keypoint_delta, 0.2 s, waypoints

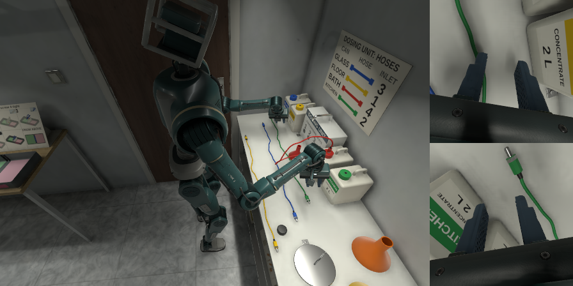R 383 779 513, 23 97 -1, -95 23 23, 34. L 359 810 1014, 32 89 34, 92 -19 -35, 34. Base. Camera 875, -5 69 72, 100 7 0

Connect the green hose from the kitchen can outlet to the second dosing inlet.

R500542542477495434472484409 L499509568455503544447495510 B500500500
